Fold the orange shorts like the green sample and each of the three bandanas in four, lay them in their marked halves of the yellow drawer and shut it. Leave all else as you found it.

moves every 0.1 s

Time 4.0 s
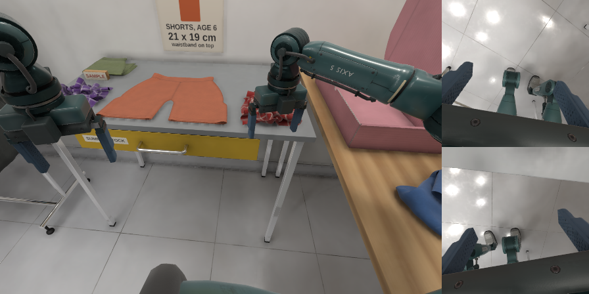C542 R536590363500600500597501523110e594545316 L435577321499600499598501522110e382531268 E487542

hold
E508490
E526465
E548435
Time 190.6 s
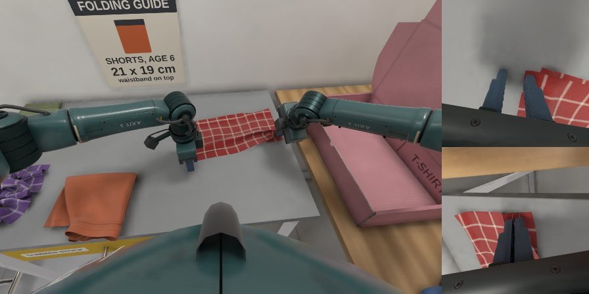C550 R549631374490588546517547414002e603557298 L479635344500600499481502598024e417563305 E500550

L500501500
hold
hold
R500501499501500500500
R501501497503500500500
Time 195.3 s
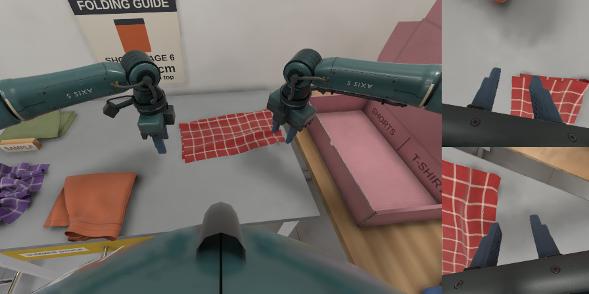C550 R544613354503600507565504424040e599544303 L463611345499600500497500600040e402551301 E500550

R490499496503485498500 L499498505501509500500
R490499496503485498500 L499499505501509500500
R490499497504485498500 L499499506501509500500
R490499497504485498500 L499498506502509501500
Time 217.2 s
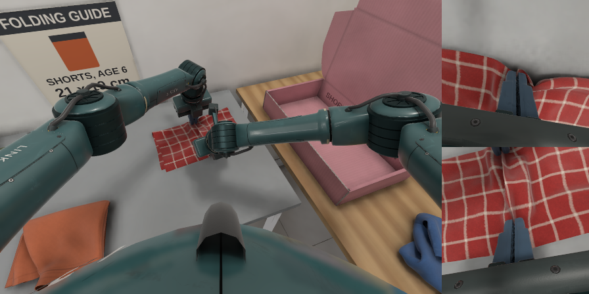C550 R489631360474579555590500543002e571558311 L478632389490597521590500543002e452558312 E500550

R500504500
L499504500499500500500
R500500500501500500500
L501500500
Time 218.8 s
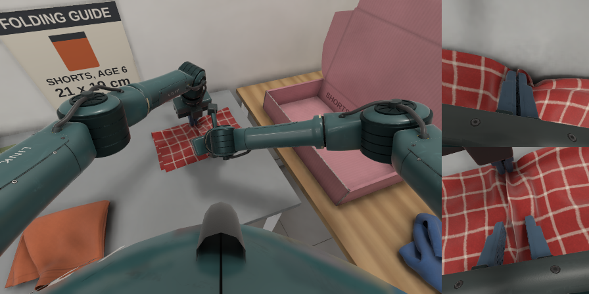C550 R487631365470572562590500543028e570561310 L478633388490597520590500543002e453559311 E500550

hold
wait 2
R500501500
R500502501
R499502501
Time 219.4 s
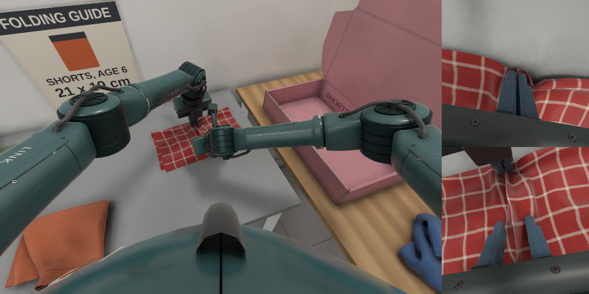C550 R487631365470572562590500543028e570562310 L478633388490597520590500543002e453559311 E500550

R499501501
R499501501
hold
R499502501
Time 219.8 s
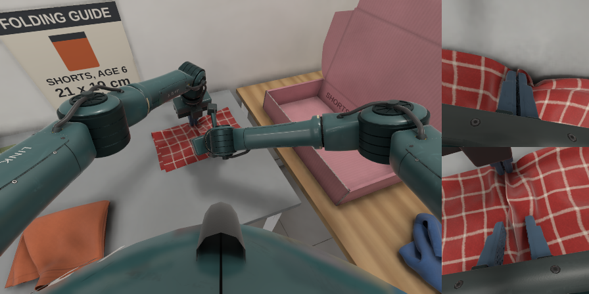C550 R487631365470572562590500543028e569562310 L478633388490597520590500543002e453559311 E500550

hold
hold
R500500501
hold
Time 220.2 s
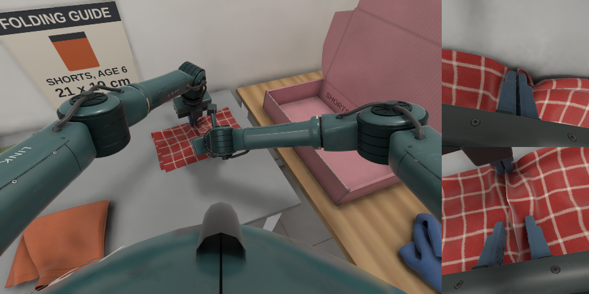C550 R487632366470572562590500543028e569562310 L478633388490597520590500543002e453559311 E500550

hold
hold
R500501500
R500501501
R499502501
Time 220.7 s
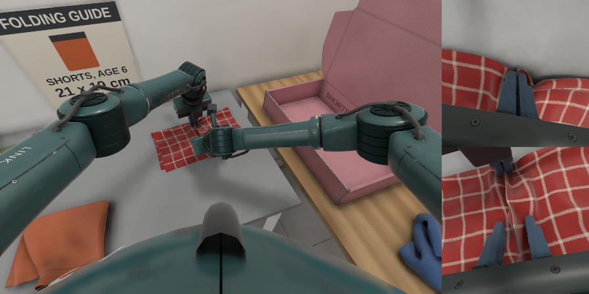C550 R487632366470572562590500543028e568562310 L478633388490597520590500543002e453559311 E500550

hold
hold
R500501501
hold
R500501500
hold
hold
hold
R500502501
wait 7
R500502501500500500497
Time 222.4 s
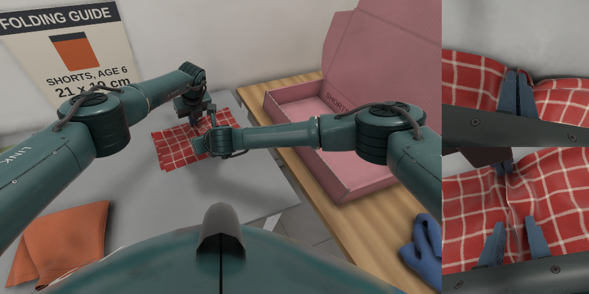C550 R486632367470572562590500543028e568562310 L478633388490597520590500543002e453559311 E500550

hold
R500502501500500500497
hold
R501503501500500499497
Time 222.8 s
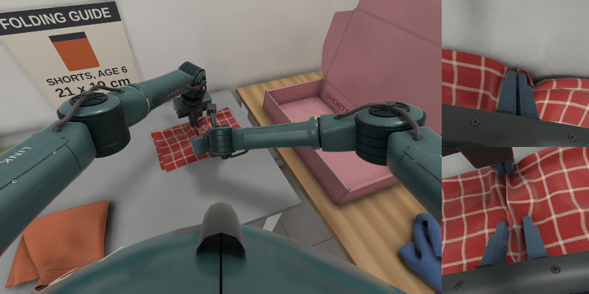C550 R486632367470572562590501543022e568562310 L478633388490597520590500543002e453559311 E500550

hold
R501503500500500500497
hold
R500503500500500499497
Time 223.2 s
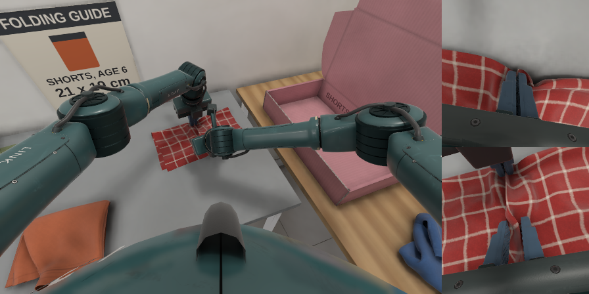C550 R486632367469572563590501543017e568563310 L478633389490597520590500543002e453559311 E500550

hold
R500503500499500500497
hold
R500503501499500500497
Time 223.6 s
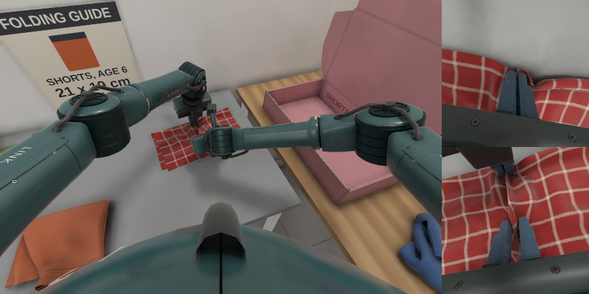C550 R486632367470572563590501543012e568563310 L478633389490597520590500543002e453559311 E500550

hold
R500503500500500499497
hold
hold
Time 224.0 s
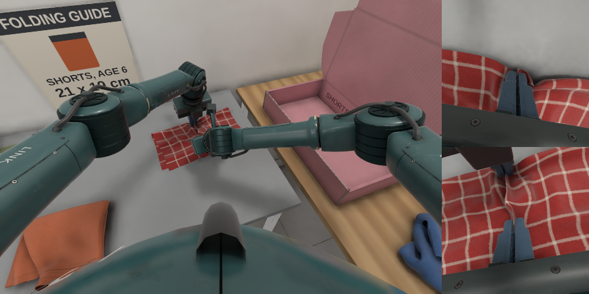C550 R486632367470572563590500543003e568562310 L478633389490597520590500543002e453559312 E500550

R500504500
hold
R500504499499500500500
hold
R500504500
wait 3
R500503499
hold
hold
R500503500499500500497
hold
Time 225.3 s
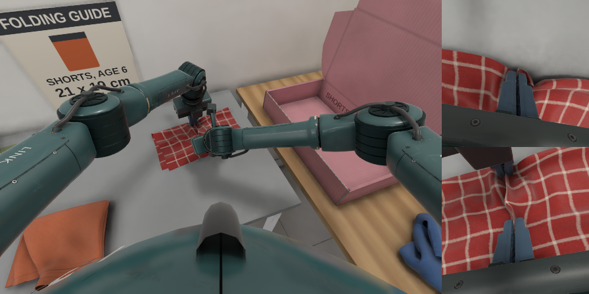C550 R486632367470572563590500543002e568562310 L478633389490597520590500543002e453559311 E500550

hold
hold
hold
R500502499 L500498500
R500499499 L500495500
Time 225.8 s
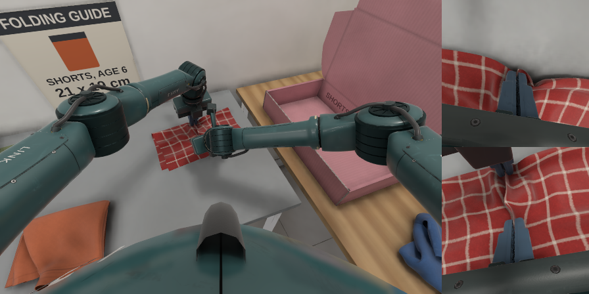C550 R486632367470572563590500543002e568562310 L478632388490597520591500542002e453559311 E500550

R500496500 L499491500
R500492501 L499488500
R500489501 L500486500
R500489500 L500485500
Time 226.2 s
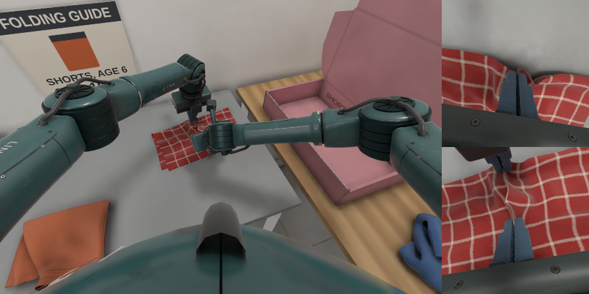C550 R486629367470572562590500543002e569560311 L478627388490597520590500543002e449556312 E500550

R500489500 L501485500
R499489500 L500485500
R499489500 L500486500
R500491500 L500487500
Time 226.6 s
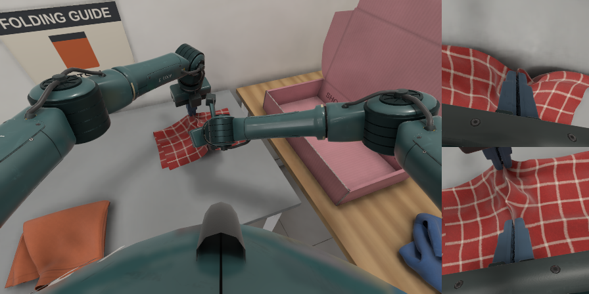C550 R486625367470572562590500543002e570558311 L478622388490597520590500543002e446553313 E500550

R501493500500501500500 L500490500
R500495500 L500493500
hold
hold
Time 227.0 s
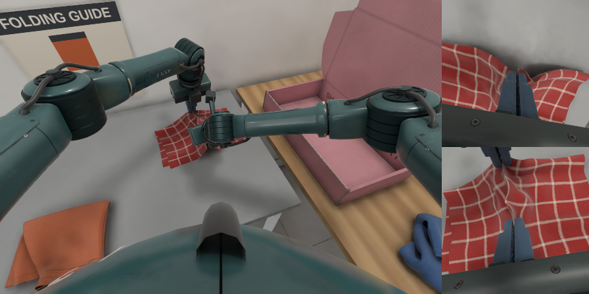C550 R486622367471572562591500542002e570556311 L478619388490597520590500543002e445551314 E500550

hold
R500502500 L500503500
R500504500 L500507500
R501507501 L500511500
R501508501501500500500 L500514500
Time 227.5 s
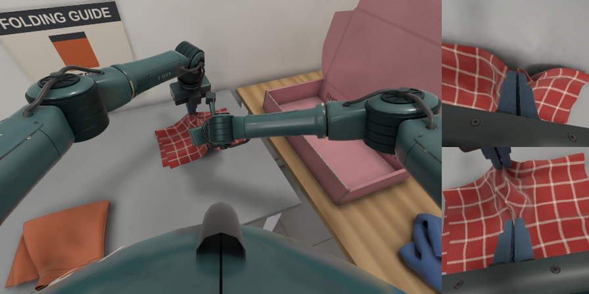C550 R486624367471572563591500542002e570557311 L478621388490597520590500543002e446553313 E500550

R500510500 L501516500500500499500
R500510500 L501516500
R500510500 L500516500
R500509500 L500515500
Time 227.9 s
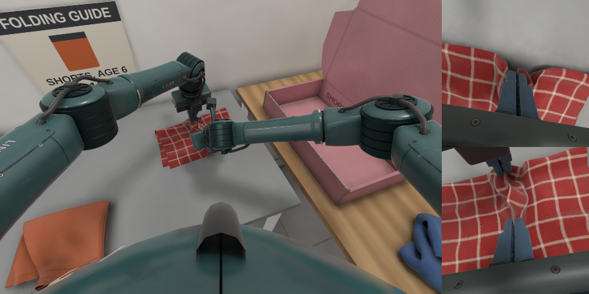C550 R486627367471572563591500542002e569560311 L478627388491598520590499543002e449556312 E500550

R500507500 L500512500
R500505500500499500500 L500508500
R500503500 L500504500
hold
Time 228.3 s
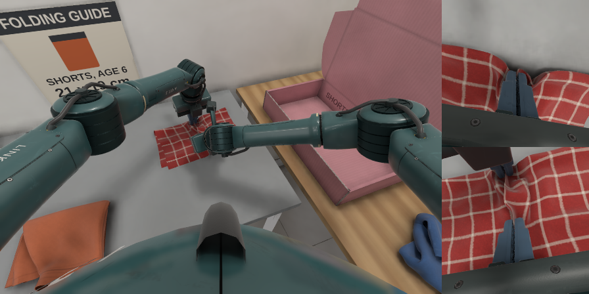C550 R486630367470572563590500543002e568561310 L478631388491598520590499543002e452558312 E500550

hold
hold
R501496498500500500522 L500496500500499500522
R501491495 L500490500
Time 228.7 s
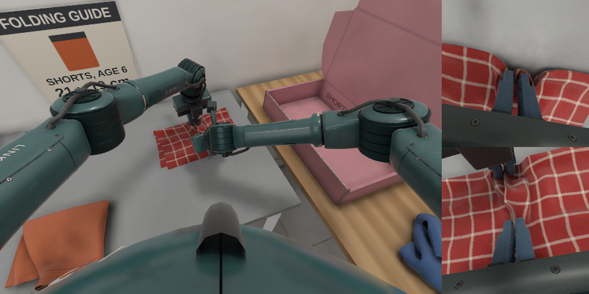C550 R487629366470572563590500543008e569561310 L478630388491598520590499543012e451558312 E500550

R502484491 L499481499
R503479488 L500476498
R505477487 L500474498
R505478487 L501476497
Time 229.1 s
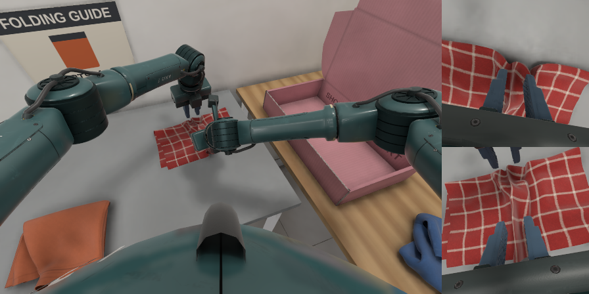C550 R488621361470572563590500543024e573557311 L478621388491598520590500543024e445553313 E500550

R507484493497501498500 L498483495
R510490499494501497500 L495490492500501500500
R519494506493501497500 L488495488
R527496509492500497500 L482496483
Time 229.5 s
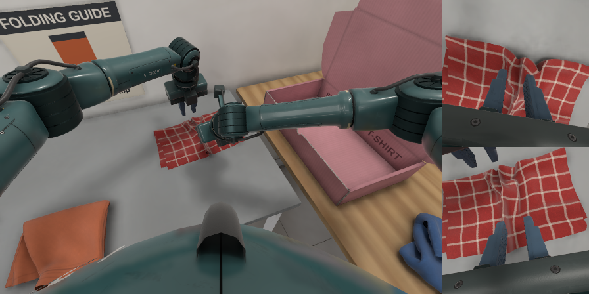C550 R494616362473578557591500542024e577551311 L475616383491597521590499543024e437550313 E500550

R533496511492500496500 L478497479499500500500
R535497511492501496500 L476497477
R531498510492501496500 L477499476
R526499509492500497500 L481500477499500500500
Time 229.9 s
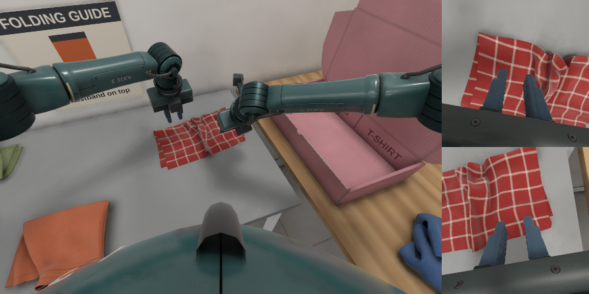C550 R506615365478584549591500542024e584545310 L466615375491598520590500543024e420549310 E500550

R520501509493500497500 L485501477498500500500
R515503510494500497500 L489503477498500499500
R511506511495500497500 L491507476498500499500
R508508513495500497500 L493509475
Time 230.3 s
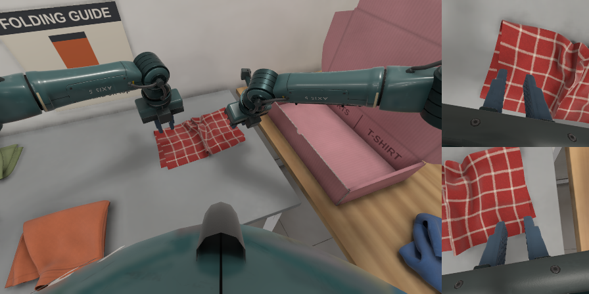C550 R514617371482590540591500542024e585544310 L461617364492598518590500543024e410549306 E500550

R505510514495500498500 L496510474498500500500
R503510514495501498500 L498510476
R501508510 L498509481499500499500
R500506507498500499500 L499507486499500499500
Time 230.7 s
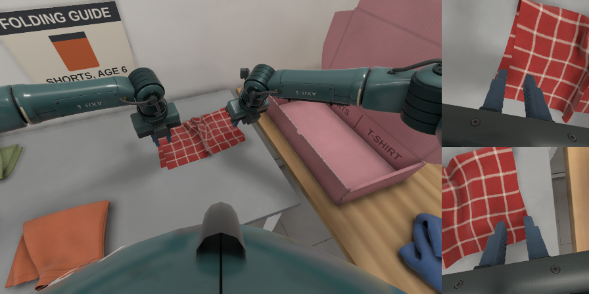C550 R515621375484592535591500542024e580546311 L459621355493598517590499543024e404550302 E500550

L500504492
hold
R500500500
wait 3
R498502500499500500492 L503502500500500500492
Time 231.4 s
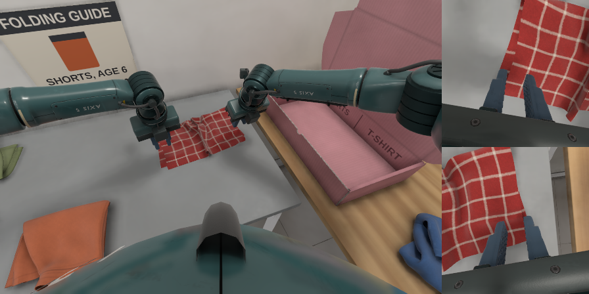C550 R515621376484593534591500542024e578547311 L459622353493598516590500543024e403551302 E500550

R495505499 L506505500499500500500
R492508499499500499500 L508509501498501500493
R492511499499500499497 L509511501
R491513499498500499500 L509513500499500499500
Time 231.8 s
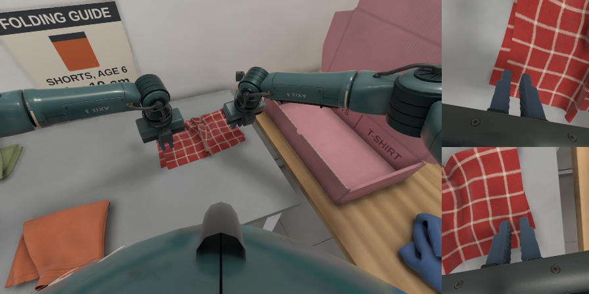C550 R513624376485593533591500542013e575549312 L462624354493599514591500542013e406552303 E500550

R492514499 L507515499498500499500
R494514500 L505515499
R496513500 L503514499
R497510501 L502511499
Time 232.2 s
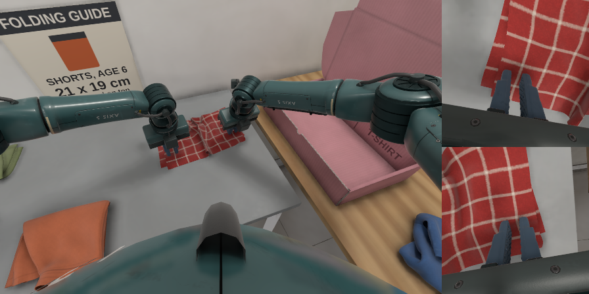C550 R510630376486594531591500542013e571552312 L465631353494599512591500542013e409556304 E500550

R498507501500500500500 L501508499
L500504500
hold
hold
R500500500
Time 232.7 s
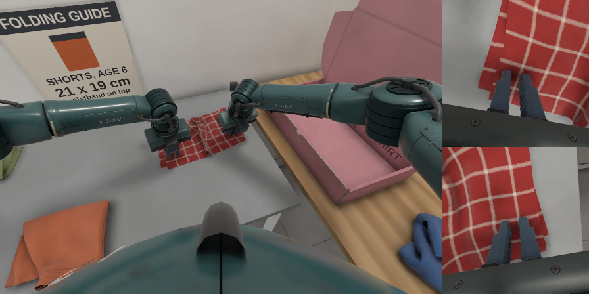C550 R509632376486594531591500542013e570554312 L465633353494599513591500542013e410557304 E500550

R500501500 L500501500
L500502500
R500502500 L500502500
L500502500
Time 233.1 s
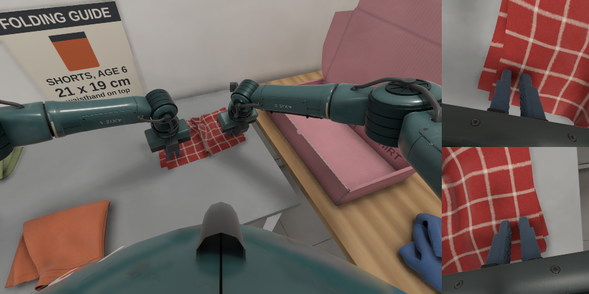C550 R509633376486594531591500542013e569554312 L465634353494599513591500542013e410557304 E500550

R500502501 L500502500
L500502500
R499501501 L500502500
R499501501
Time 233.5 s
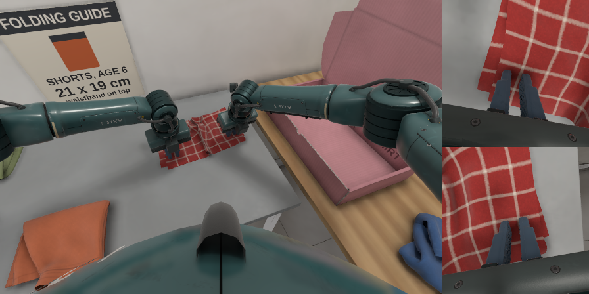C550 R509633376486594531591500542013e569554312 L465634353494599513591500542013e410557304 E500550

hold
R500501500
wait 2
R501501500 L498502499
R504501500 L494502498
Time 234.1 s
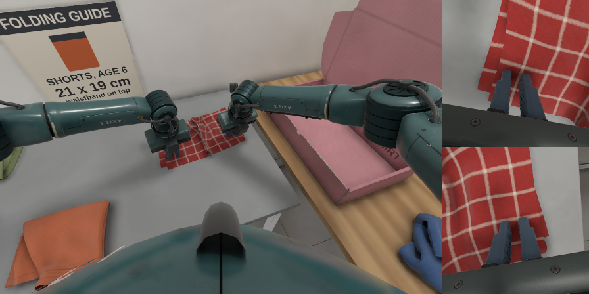C550 R509633376486594531591500542013e569554312 L465634353494599513591500542013e410557304 E500550

R508502500 L490502495
R512502499 L486502491
R514503498 L484502489
R513503496 L485502489
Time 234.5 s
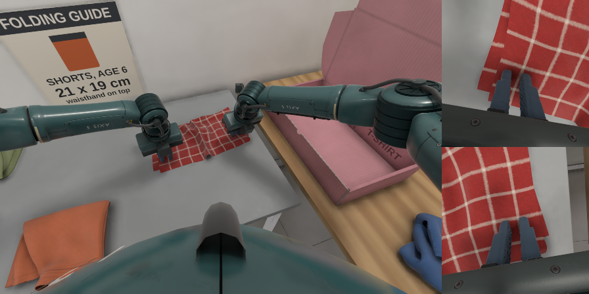C550 R514633376485594532591500542013e573554312 L459634349494599513591500542013e405557301 E500550

R512504494 L488503489
R509505491 L493503489
R507505488 L496503488
R507506485499500499500 L498503487
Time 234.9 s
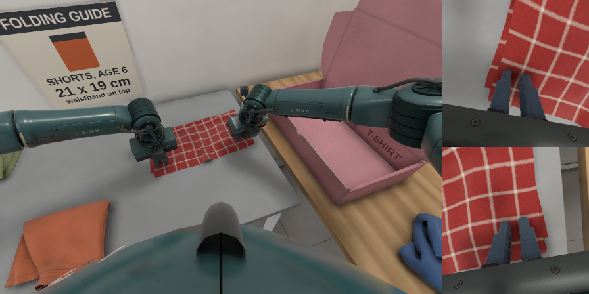C550 R516633372485594532591500542013e578553311 L457634345494599513591500542013e400556299 E500550

R507507483 L500504486
R507508482 L501504486
R508509480 L501504485
R509510479 L502504484
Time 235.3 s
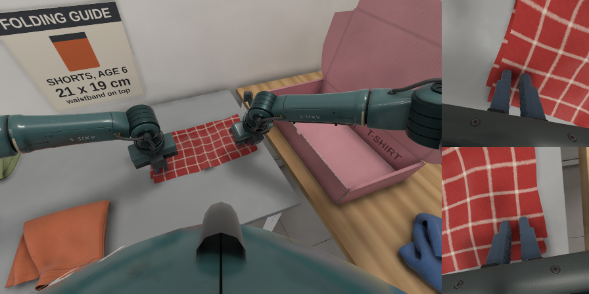C550 R518633365485593532591500542013e583552310 L458634340494599513591500542013e399556297 E500550

R509510478 L502505484
R509511478 L502505484
R508512479 L502505484
R508512479 L502505484
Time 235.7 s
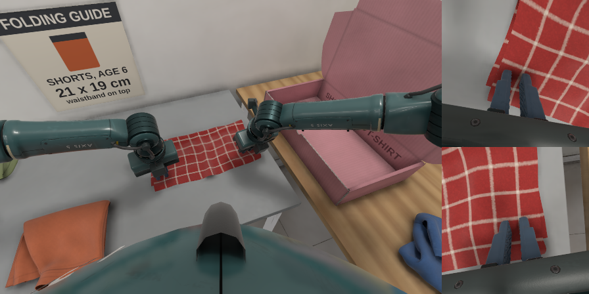C550 R521633358484593533591500542013e589551308 L459634334494599514591499542013e397557296 E500550

R509512478 L501505485
R509512478 L502505485
R509513479 L502505484
R509513478 L502505484
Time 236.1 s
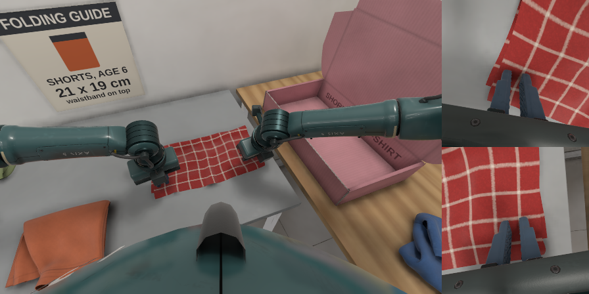C550 R523633350484593533591500542013e594551306 L461634328494599514591499542013e396557295 E500550

R509513477 L502505484
R509513478 L502505484
R509513478 L502505484
R509513477 L503504484
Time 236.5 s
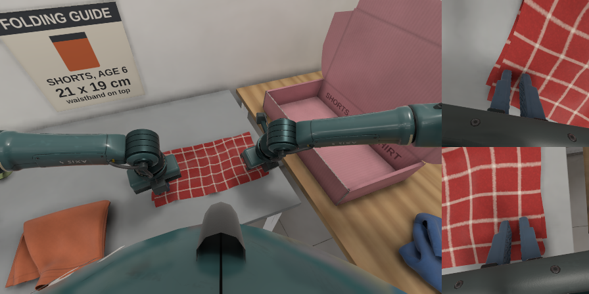C550 R525633343484593533591500542013e598551303 L462634322494599514591499542013e396558295 E500550

R509514478 L503504485
R509513479 L502504486
R509513481 L502504488
R507513484 L501504490
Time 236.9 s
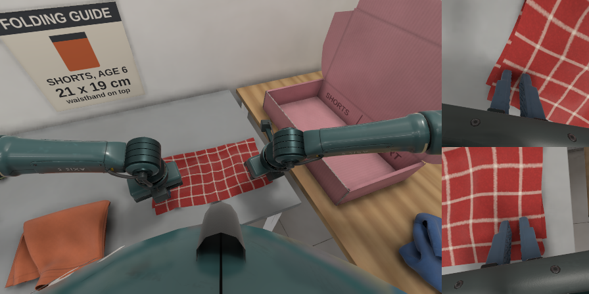C550 R527633337484593533591500542013e602551301 L464634317494599513591499542013e396559294 E500550

R506512488 L501504493
hold
hold
hold
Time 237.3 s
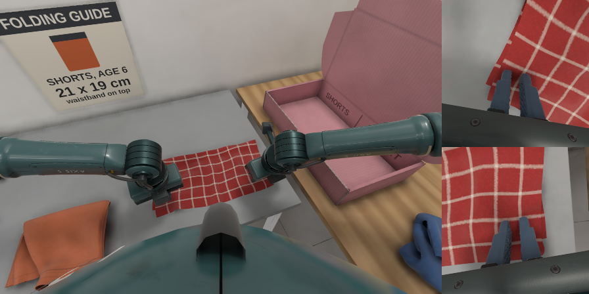C550 R527633335484593533591500542013e602551300 L464634316494599513591500542013e396559294 E500550

R504503496 L499495499
R503495496 L499486499
R501493499 L500487500
L500494500
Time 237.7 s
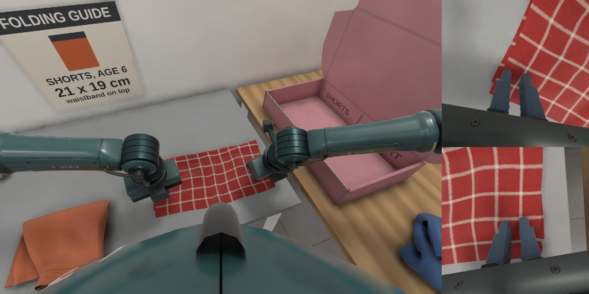C550 R528631334486594531591500542013e603549300 L464630315494599513591500542013e395557294 E500550

R500499500
hold
L500501500
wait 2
L501501500
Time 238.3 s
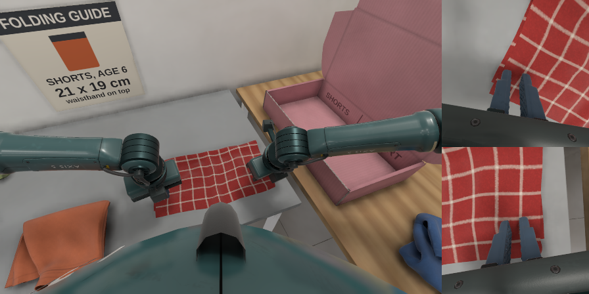C550 R528631334486594531591500542013e603549300 L464630316494599513591500542013e395557294 E500550

hold
hold
hold
R500499500499500500540 L500499501500497500540
R500497500499500500540 L499497502500493499540
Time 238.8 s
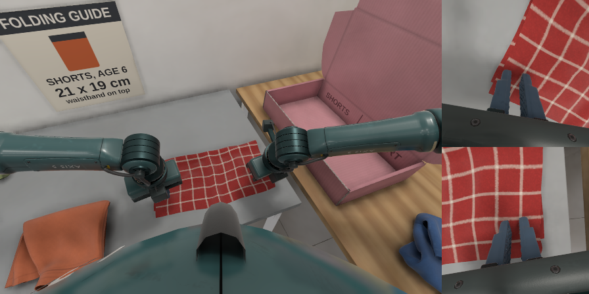C550 R528631334486594531591500542016e603549300 L464630316494599513590500543013e395558294 E500550

R500495500499501499540 L499495505499489499540
R500494500499501499540 L499493506499486499540
R499493500498501499536 L500491507499484499540
R500493500498501499500 L500491508499483498540
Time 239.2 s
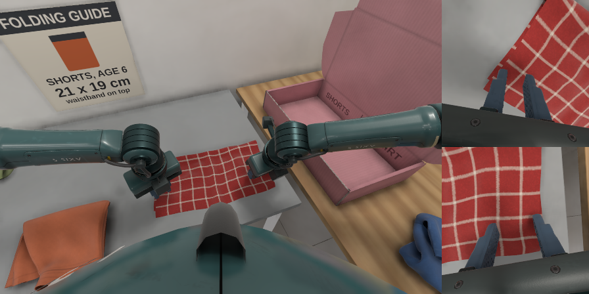C550 R528628334487595529591500541052e602547300 L464627318493599510580499560028e395557294 E500550

R499493500498501500500 L500491508499482498540
R499493499498501500500 L501492508499481499533
R499493499498501499500 L502492509499481499500
R499494500498501499500 L501492508499482498500
